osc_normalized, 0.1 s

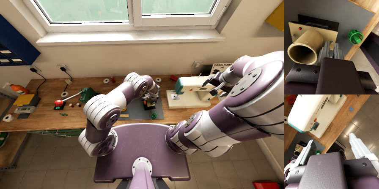R 303 -411 441, 24 -21 -95, -68 -73 -1, 94. L 380 -94 126, 1 0 -100, -98 -18 -1, 14. Base. Camera 9 -3 885, 52 -1 -86, -2 -100 0

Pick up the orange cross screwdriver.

[0.000, 0.000, 0.000, 0.000, 0.000, 0.000, -1.00, 0.000, 0.000, 0.000, 0.000, 0.000, 0.000, 0.70, 0.000, 0.000, 0.000]
